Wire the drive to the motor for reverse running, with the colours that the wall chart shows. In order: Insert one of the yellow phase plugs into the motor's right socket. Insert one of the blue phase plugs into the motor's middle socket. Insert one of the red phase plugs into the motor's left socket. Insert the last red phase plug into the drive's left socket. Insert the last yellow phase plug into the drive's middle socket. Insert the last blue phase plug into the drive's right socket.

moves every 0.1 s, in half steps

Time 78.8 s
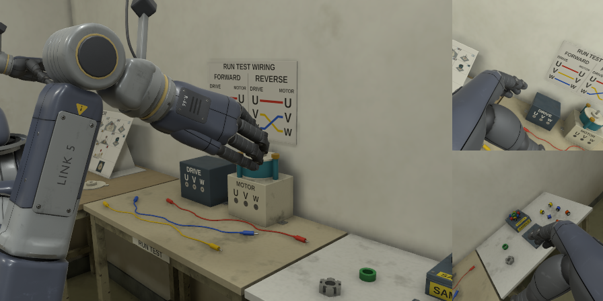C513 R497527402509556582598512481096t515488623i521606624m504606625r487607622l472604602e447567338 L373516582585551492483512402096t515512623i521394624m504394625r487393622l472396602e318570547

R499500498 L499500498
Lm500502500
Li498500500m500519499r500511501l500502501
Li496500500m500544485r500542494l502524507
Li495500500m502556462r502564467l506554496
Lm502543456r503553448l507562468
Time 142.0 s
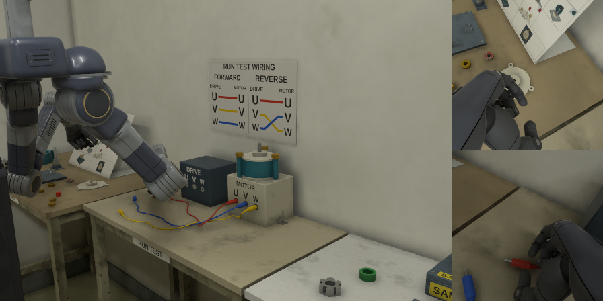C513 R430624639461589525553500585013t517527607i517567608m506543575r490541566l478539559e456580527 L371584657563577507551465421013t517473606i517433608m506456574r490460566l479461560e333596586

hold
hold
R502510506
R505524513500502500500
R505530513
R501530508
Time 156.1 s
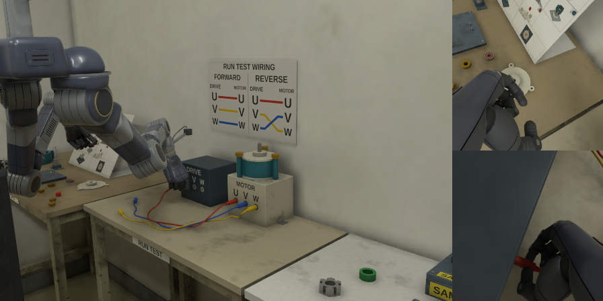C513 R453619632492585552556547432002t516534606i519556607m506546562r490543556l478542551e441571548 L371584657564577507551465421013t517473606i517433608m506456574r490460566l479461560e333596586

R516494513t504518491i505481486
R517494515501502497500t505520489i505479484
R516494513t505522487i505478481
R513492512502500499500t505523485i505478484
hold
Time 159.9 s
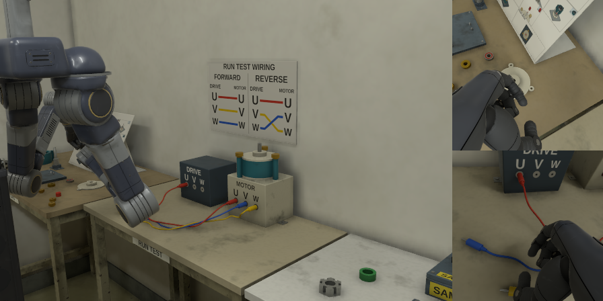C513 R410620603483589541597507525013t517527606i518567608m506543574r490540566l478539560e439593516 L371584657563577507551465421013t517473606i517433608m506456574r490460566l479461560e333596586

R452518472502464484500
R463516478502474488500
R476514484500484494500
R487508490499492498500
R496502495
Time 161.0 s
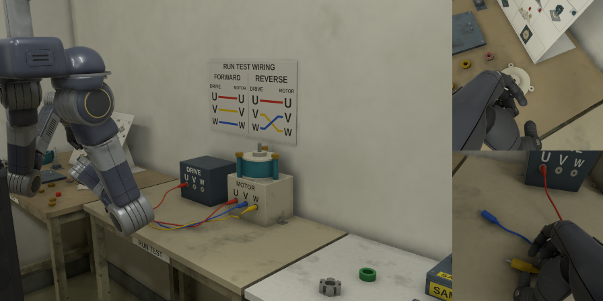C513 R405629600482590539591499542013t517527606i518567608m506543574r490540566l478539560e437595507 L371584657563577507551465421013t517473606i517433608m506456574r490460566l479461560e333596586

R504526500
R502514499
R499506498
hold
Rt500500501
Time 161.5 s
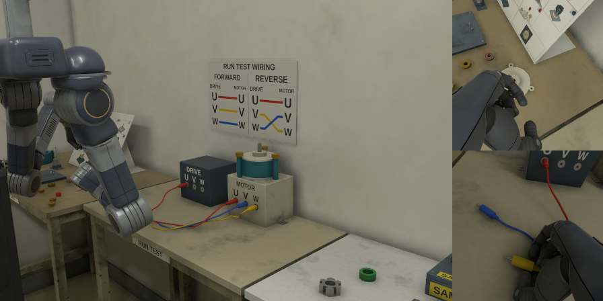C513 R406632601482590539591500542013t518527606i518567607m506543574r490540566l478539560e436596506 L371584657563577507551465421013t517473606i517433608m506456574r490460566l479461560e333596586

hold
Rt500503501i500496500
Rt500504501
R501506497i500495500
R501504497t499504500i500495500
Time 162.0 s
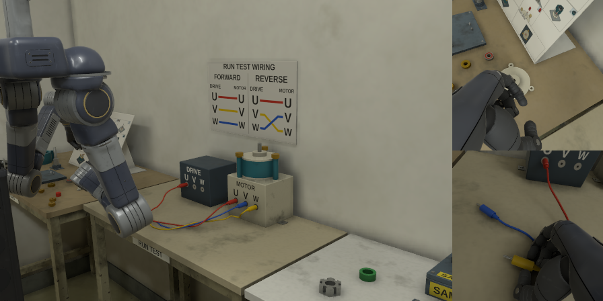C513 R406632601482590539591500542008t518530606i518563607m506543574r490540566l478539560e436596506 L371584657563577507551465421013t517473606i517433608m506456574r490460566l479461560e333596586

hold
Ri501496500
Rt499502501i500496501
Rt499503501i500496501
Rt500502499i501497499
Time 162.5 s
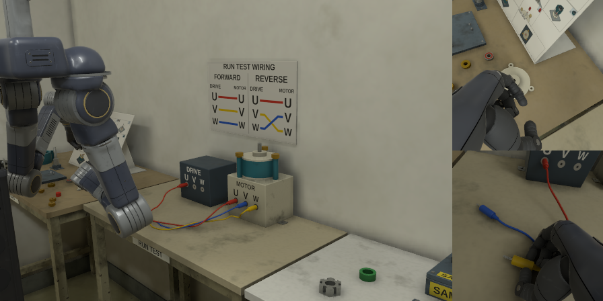C513 R406632601482590539591500542003t518532607i518558608m506543574r490540566l478539560e436596506 L371584657563577507551465421013t517473606i517433608m506456574r490460566l479461560e333596586

R499504498t501512493i502489492m500500498r500500498l501500498
R499502498t502520487i504482486m500500497r500500497
R499492498t502522487i504480486m500500497l501500497
R498482496i504481488m500500497r500500497
R498470494t502517492i503484492m500500497r500500497l501500497
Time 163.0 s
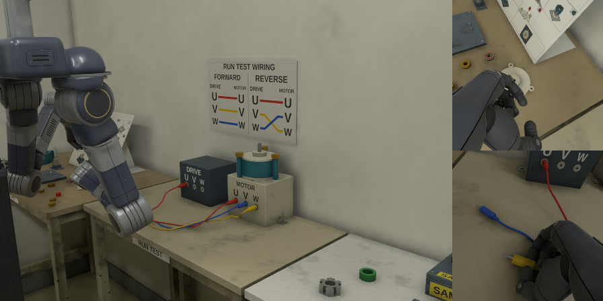C513 R406631600482590539591500542000t518535605i519556606m507543570r490540563l479539557e436596506 L371584657563577507551465421013t517473606i517433608m506456574r490460566l479461560e333596586

R496462495t501512494i502488494m500500497
R498474496t501509495i501490495m500500497r500500497l500500498
Rt501510495m500500497r500500497l500500498
Ri502490494m500500497l500500498
Rm500500497r499501497l500501498
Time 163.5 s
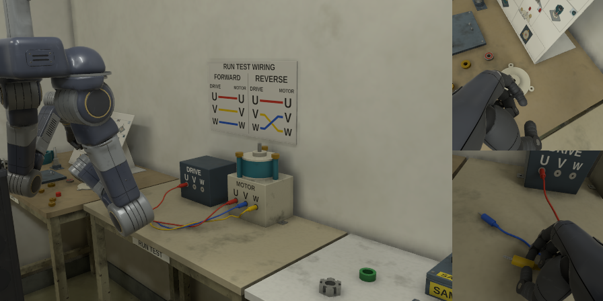C513 R405626600482590539591500542001t518535606i518557607m507543566r491540559l479540553e437595507 L371584657563577507551465421013t517473606i517433608m506456574r490460566l479461560e333596586

R499498498
R506492500502506504500
R517486504500516506500m500501499r500501499l500501499
R532478509500528511500
R547470513502538516500
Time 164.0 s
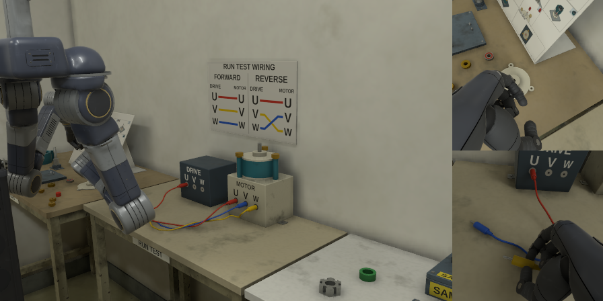C513 R409623601483589541595504531001t518534606i519557607m507544563r490541556l478541551e437595510 L371584657563577507551465421013t517473606i517433608m506456574r490460566l479461560e333596586

R554470517503544518500m500501499r500502499
R560474519501548519500e514486540
R562478520501548519500e514484540
R564482519503548518500e510484535
R564486519503548518500
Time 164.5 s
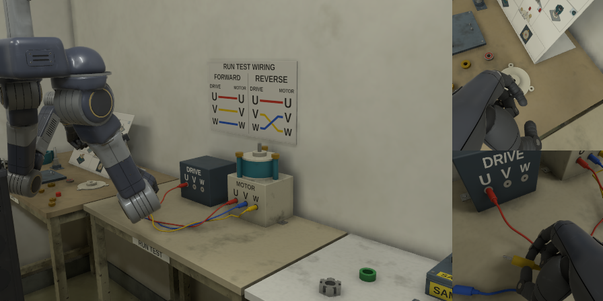C513 R426616608487585550597522487001t518534606i519557607m507545562r490543556l478541551e440591520 L371584657563577507551465421013t517473606i517433608m506456574r490460566l479461560e333596586

R565490521501548519500
R565496521501546519500
R565500521503546518500
R563504522503546518500t502511494i503489493
R558508521501544519500t501510495i502490494
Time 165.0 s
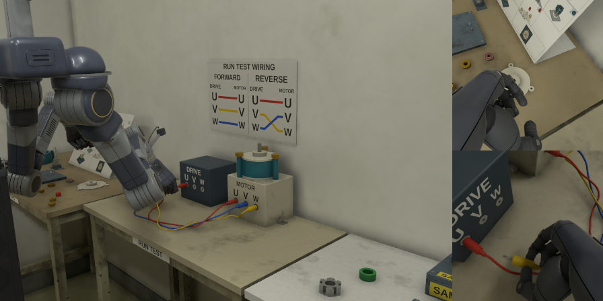C513 R444616615496583556576539447001t518534606i521557607m507545562r490543556l478541551e441586529 L371584657563577507551465421013t517473606i517433608m506456574r490460566l479461560e333596586

R548512517502538516500
R536514513503530512500t503510495
R523510510501522508500
R513506505500512504500i502490495
hold
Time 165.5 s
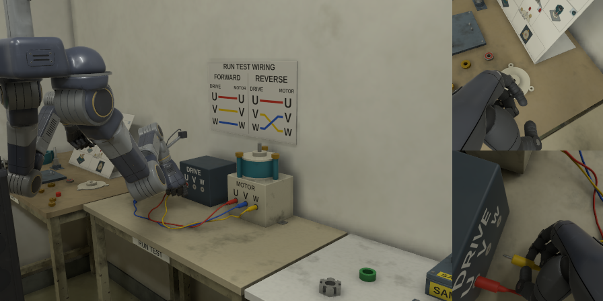C513 R454619619502582557555546430002t519534606i519557607m507545562r490543556l478541551e442582535 L371584657563577507551465421013t517473606i517433608m506456574r490460566l479461560e333596586

R501500497502502499500
hold
R501500497500500500500
hold
hold
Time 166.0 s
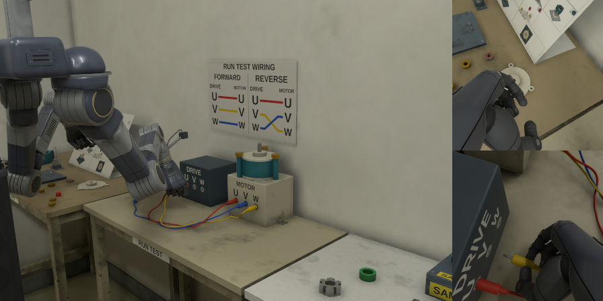C513 R454619619503582557554547430002t519534606i519557607m507545562r490543556l478541551e442582535 L371584657563577507551465421013t517473606i517433608m506456574r490460566l479461560e333596586

R503498501500498500500
R508498503500496500500
R513498505502494499500
R516498508502492499500
R514498507e513490505
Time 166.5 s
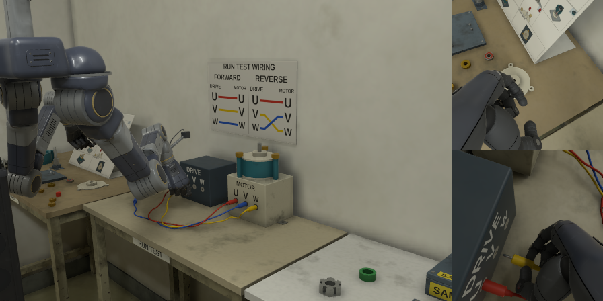C513 R456619621500582557558547433002t519534606i519557607m507545562r490543556l478541551e443582535 L371584657563577507551465421013t517473606i517433608m506456574r490460566l479461560e333596586

R509498507
R507500506
R507498506
R509498507
R509498507
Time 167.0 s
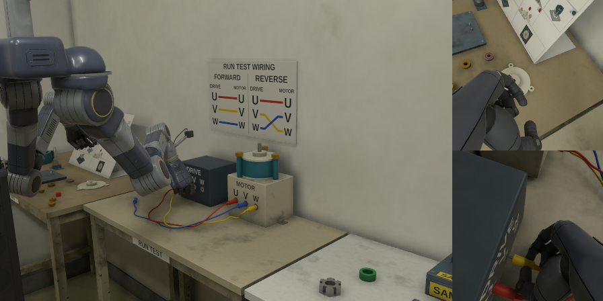C513 R459619623500582557558547433002t519534606i519557607m507545562r490543556l478541551e444580537 L371584657563577507551465421013t517473606i517433608m506456574r490460566l479461560e333596586

R513496510t501512494i502489494
R515496511t502514492i503487492
R516496513t502516491i503485491
R517496515t503518490i504483489
R514496514t504520488i504481487
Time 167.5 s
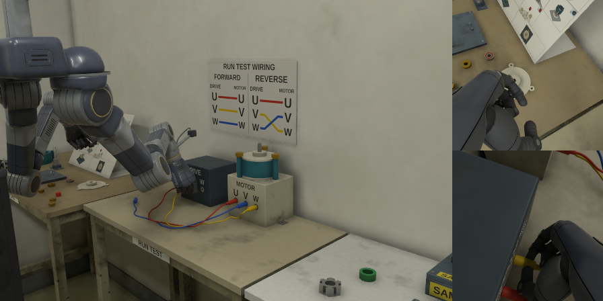C513 R461619625500582557558546433001t517535605i519557607m507545562r490543556l478541551e445578539 L371584657564577507551465421013t517473606i517433608m506456574r490460566l479461560e333596586

R512496513t505522486i505479485
R513494512t504521486
Rt504521487
R509494507
R503496501
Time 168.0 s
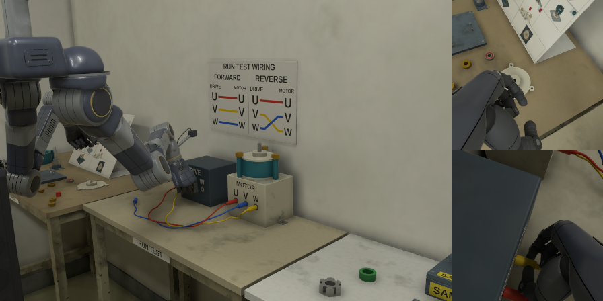C513 R461619625500582557558546433000t516536605i519557607m507545562r490543556l478541551e445577539 L371584657564577507551465421013t517473606i517433608m506456574r490460566l479461560e333596586

hold
hold
hold
R502498499
R498500496
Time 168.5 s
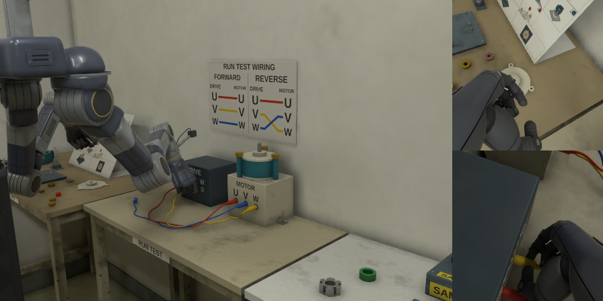C513 R461619625500582557558547433000t517536605i519557607m507545562r490543556l478541551e445578539 L371584657563577507551465421013t517473606i517433608m506456574r490460566l479461560e333596586

hold
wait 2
R503498501t503520488i504480487
R506498504t502516491i503484490m500500499r499501499l500501499
Rt502514493i503486492
R506500504t502516491i503483490
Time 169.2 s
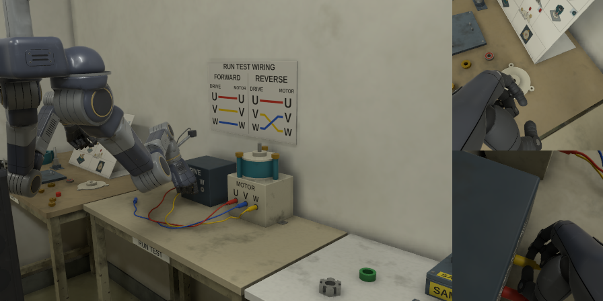C513 R461619625500582557558547433000t517536605i519557607m507545562r490544555l478542551e445578539 L371584657564577507551465421013t517473606i517433608m506456574r490460566l479461560e333596586

R507498506t503518489i504481488m500500501
Rt504521487i505480486r500500501
R503500503t504521486i505479485
R503500501
R502500499
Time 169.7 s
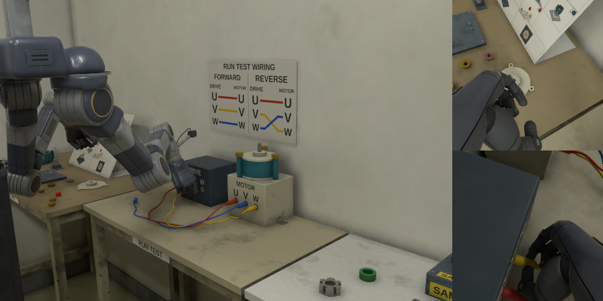C513 R461619625500582557558547433000t517536605i519557607m507545563r490544556l478542550e445578539 L371584657563577507551465421013t517473606i517433608m506456574r490460566l479461560e333596586

hold
hold
R503500501t501511494i502488494
R505500502t500499500i500499500
R505498502t500498500i500501500
R507494501t500497500i497502499
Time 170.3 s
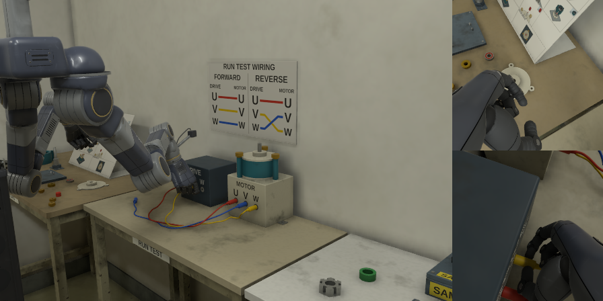C513 R461619625500582557558547433002t517535605i521558608m507545563r490544556l478542550e445578539 L371584657564577507551465421013t517473606i517433608m506456574r490460566l479461560e333596586

R506486493t500496500i499502499
R498474484500498500500t500493500i498507499m500499503r500499502l500499502
R466464481498490496500t500494501i498507500m500499506r500498506
R438462486498480490500i499505501r500499504l501498505
R419472497497468482500t501499501m500500506r500498506l501498506
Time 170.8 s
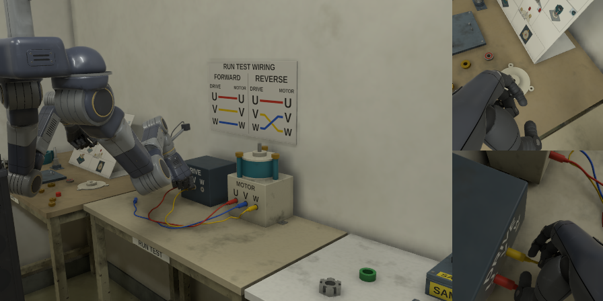C513 R455612623498582557565544438013t517527606i517566607m507544568r490542560l478541553e444579537 L371584657563577507551465421013t517473606i517433608m506456574r490460566l479461560e333596586

R412486506495458476500m500500506r500499504e488502507
R409494511494454474500r500498503l500500503e487498512
R410500513495454476500r500500502l500500502e481498512
R410510513496452476500m500500501r500500502e479498511
R411520510496452476500
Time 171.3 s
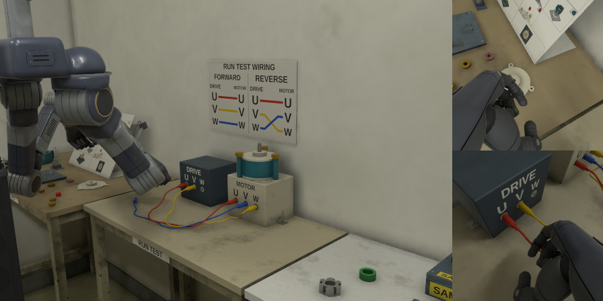C513 R430612626495586551593522471013t517527606i517566608m507544573r490541565l478540559e439580540 L371584657563577507551465421013t517473606i517433608m506456574r490460566l479461560e333596586

R416528511495454476500
R422536510495458478500m500500501l501499501
R438538508497464482500
R454536504498470484500
R470526501498480490500
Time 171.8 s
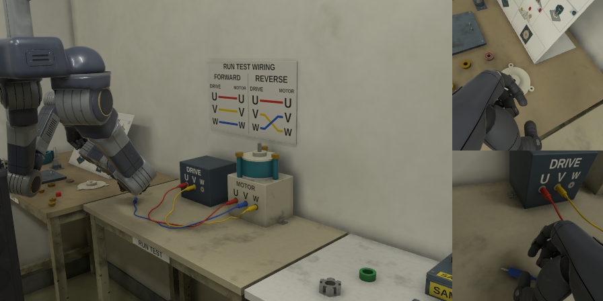C513 R412621628495589545600504504013t517527606i517566608m507544574r490541566l479539560e433580541 L371584657563577507551465421013t517473606i517433608m506456574r490460566l479461560e333596586

R485516500498490496500
R493506499
hold
hold
hold
hold
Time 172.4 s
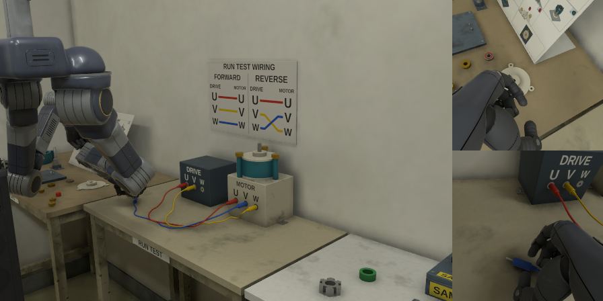C513 R408624629494590544599500512013t517527606i517566608m507544574r490541566l479539560e432580542 L371584657563577507551465421013t517473606i517433608m506456574r490460566l479461560e333596586

R508512499
R516526502502500499500
R516532502
R511530500502502499500
R506524498
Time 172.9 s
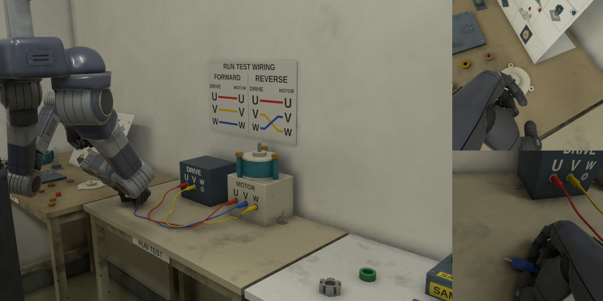C513 R411631630495589545599500511013t517527606i517566608m507544574r490541566l479539560e432581540 L371584657563577507551465421013t517473606i517433608m506456574r490460566l479461560e333596586

R499514498
R499506498
hold
Rt500500501
Ri500501500
Rt500503501i500496500
Rt500504500i500495500
R501504497t500504500
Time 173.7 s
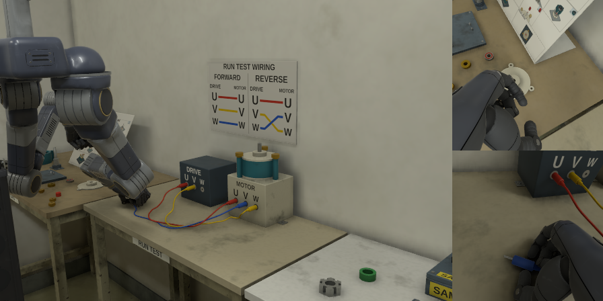C513 R411632630495589545599500511010t518529606i518564608m507544574r490541566l479539560e432581540 L371584657564577507551465421013t517473606i517433608m506456574r490460566l479461560e333596586

Rt500503500i501495500
R501502497i501495500
Rt499502501
R500504496t499503500i500496500
R500502496t500503499i500497499
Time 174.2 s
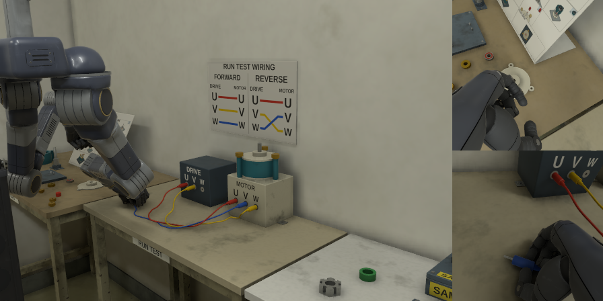C513 R411632630495589545599500511004t518532606i519558608m507544574r490541566l479539560e432581540 L371584657563577507551465421013t517473606i517433608m506456574r490460566l479461560e333596586

Rt501512494i502488493m500500497r500500498l500501498
R501502497t502520488i504482487r500500497l501500497
R501498497t503522486i505480485m500500497e505494507
R498490496t503523486i505479485m500500497r500500497l501500497
R498482496t502521488i504480487m500500497r500500497
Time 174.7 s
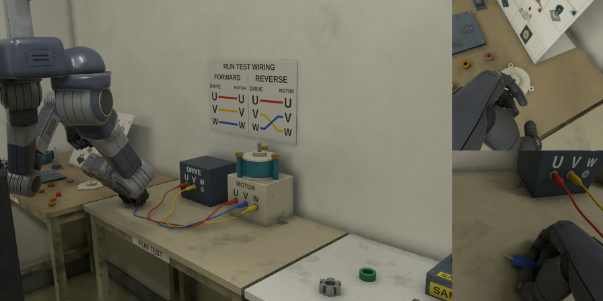C513 R411632629495589545599500511001t518535605i519557607m507544571r490540563l479539557e432581541 L371584657563577507551465421013t517473606i517433608m506456574r490460566l479461560e333596586

R498470496t502517491i504483490m500500497l500500497
R498462494t501512493i503486492m500500497r500500497l500500498
R497474497t500510495i502489494m500500497l500500498
R499490498m500500497r500501497l500501498
Rm500500497r500501497l500501498
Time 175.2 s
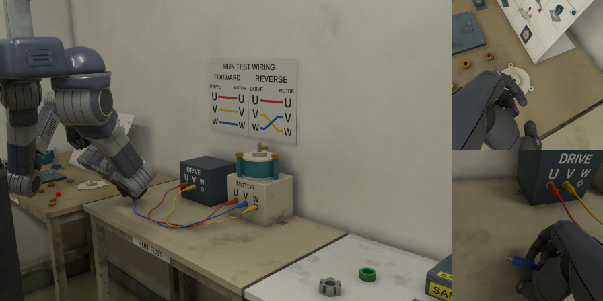C513 R411625629495589545599500511001t518535606i518557608m507544566r490540559l479539553e433580541 L371584657563577507551465421013t517473606i517433608m506456574r490460566l479461560e333596586

hold
R500498496t501510495m500501498r500501498l500501499
R509490494501506502500
R520478490502514506500
R539462484503524514500m500500499r500502499l500501499
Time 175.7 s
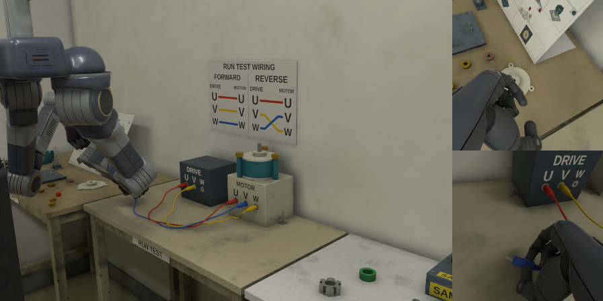C513 R413623628496589546600502506001t517534606i518557608m507545563r490542556l478541551e434580540 L371584657563577507551465421013t517473606i517433608m506456574r490460566l479461560e333596586

R555454475505534517500
R568454470506538519500
R575458467506540521500t502513493i503487492
R581468465506542521500t502515491i503485490e527506480
R583476464506542519500t503517490i504483488e527504480
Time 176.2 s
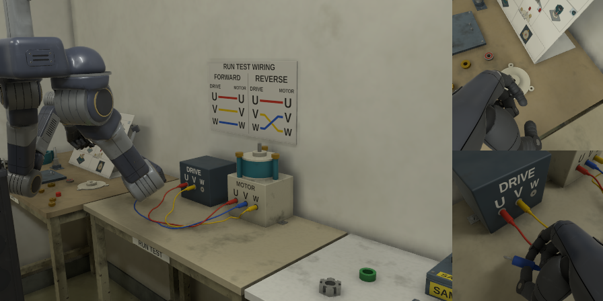C513 R432612621497585552593522471001t518535606i518557608m507545563r490543555l478542551e440583535 L371584657564577507551465421013t517473606i517433608m506456574r490460566l479461560e333596586

R585486465506542519500t502517490
R586496467506542521500t501512493i502487492m500501499
R582510469506540519500t501510495i502489494
R577520473505538517500
R563530481504534516500i501489493m500500501
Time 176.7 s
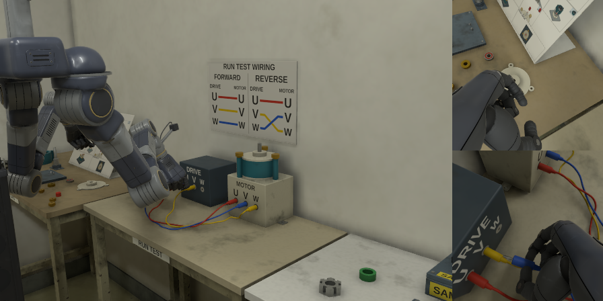C513 R455612613502582557569540440002t518534606i518557608m507546562r490543555l478542551e444585528 L371584657563577507551465421013t517473606i517433608m506456574r490460566l479461560e333596586

R545532488503528514500
R527526493504518509500
R514518497502510506500
R506508498
R502500499500502500500
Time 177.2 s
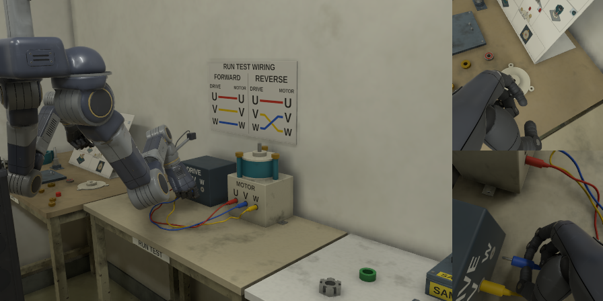C513 R463619612504581558556546431002t518534606i521557608m507546563r490543555l478542551e444586527 L371584657563577507551465421013t517473606i517433608m506456574r490460566l479461560e333596586

hold
hold
R502498499499500503500
R504498500498502505500
R508500503494504507500
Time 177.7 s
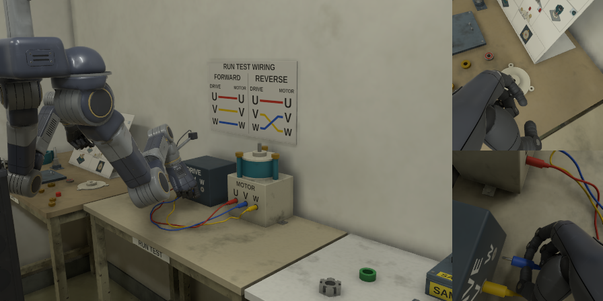C513 R463619612504582558554547430002t518534606i521557608m507546563r490543555l478542551e445585528 L371584657563577507551465421013t517473606i517433608m506456574r490460566l479461560e333596586

R507500506491506510500
R507498506
R506498504497502503500
R508498503
R509498505
